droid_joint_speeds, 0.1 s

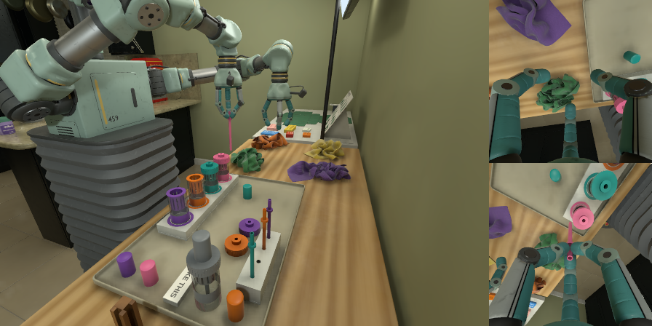R joints 125 -16 -107 76 -77 91 55, 395 182 280, -1 -1 -100, -100 0 1, 3, tips 0 -10 146, 8 4 146, -8 4 146. L joints 98 46 -86 88 -128 124 -73, 540 304 229, 0 0 -100, 32 -95 0, 64, tips 0 40 146, 35 -20 147, -35 -20 147. Torso joints 404. Base. Camera 739 -537 431, -35 85 -39, 93 37 -2

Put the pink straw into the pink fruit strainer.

[0.00, 0.00, 0.00, 0.00, 0.00, 0.00, 0.00, 1.00, 0.000, 0.000, 0.000, 0.000, 0.000, 0.000, 0.000, 0.000, 0.000, 0.00, 0.00, 0.00, 0.00, 0.00, 0.00, 0.00, 0.55, 0.000, 0.000, 0.000, 0.000, 0.000, 0.000, 0.000, 0.000, 0.000, 0.000, 0.000, 0.000, 0.00]
